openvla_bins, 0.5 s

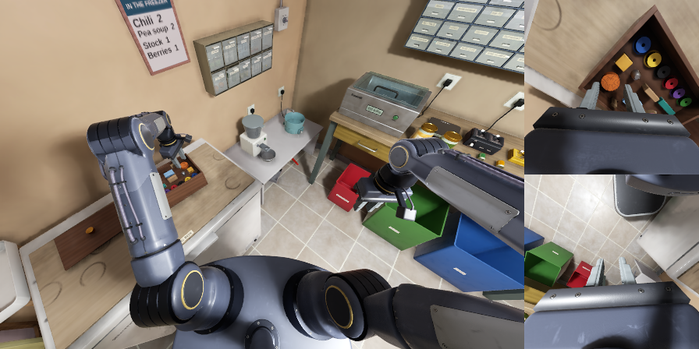R 301 97 519, 0 60 80, -100 -3 2, 27. L -383 -63 822, 0 60 80, -14 79 -59, 45. Base. Head 2 53. Camera 737, 0 -60 -80

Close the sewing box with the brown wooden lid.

128 128 128 128 128 128 63 71 166 85 128 141 146 85 128 128 128 128 128
